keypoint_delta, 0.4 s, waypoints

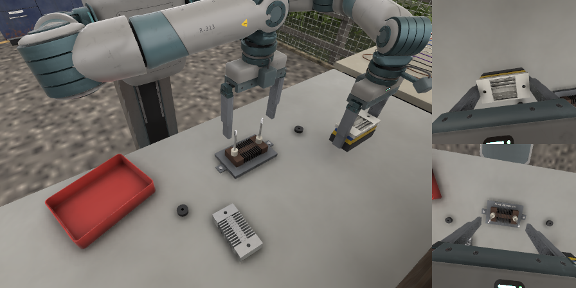R 81 386 473, 0 100 0, 84 0 55, 128. L 368 444 491, 0 100 0, -84 0 -55, 110. Base. Camera 512, -1 70 72, 100 1 0

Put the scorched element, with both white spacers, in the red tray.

R500597501504500503494500496 L500499499509501506493501495 B500500500
